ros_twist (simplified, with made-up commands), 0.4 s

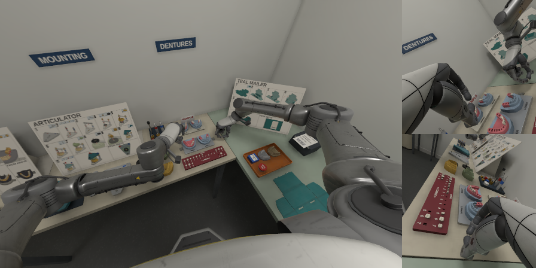R 633 -264 883, -13 5 -99, 20 98 2, 0, tips 18 42 122, 19 61 124, 7 47 75, -11 44 67. L 575 -20 1023, 45 -26 -86, -74 44 -52, 0, tips 18 -39 122, 19 -63 124, 7 -47 80, -11 -43 71. Base. Head -12 48. Camera 133 -18 1526, 65 -14 -75, -21 -98 0

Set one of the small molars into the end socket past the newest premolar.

right_twist: {linear: {x: -0.087, y: 0.074, z: 0.000}, angular: {x: 0.01, y: -0.02, z: 0.78}}
right_gripper: {position: 0.000}
right_thumb: {thumb_x: 0.000, thumb_y: 0.000, thumb_z: 0.000}
right_index: {index_x: 0.000, index_y: 0.000, index_z: 0.000}
right_middle: {middle_x: 0.000, middle_y: 0.000, middle_z: 0.000}
right_ring: {ring_x: 0.000, ring_y: 0.000, ring_z: 0.000}
left_twist: {linear: {x: 0.000, y: 0.000, z: 0.000}, angular: {x: 0.00, y: 0.00, z: 0.00}}
left_gripper: {position: 0.000}
left_thumb: {thumb_x: 0.000, thumb_y: 0.000, thumb_z: 0.000}
left_index: {index_x: 0.000, index_y: 0.000, index_z: 0.000}
left_middle: {middle_x: 0.000, middle_y: 0.000, middle_z: 0.000}
left_ring: {ring_x: 0.000, ring_y: 0.000, ring_z: 0.000}
cmd_vel: {linear: {x: 0.000, y: 0.000}, angular: {z: 0.000}}
head: {pan: 0.00, tilt: 0.00}
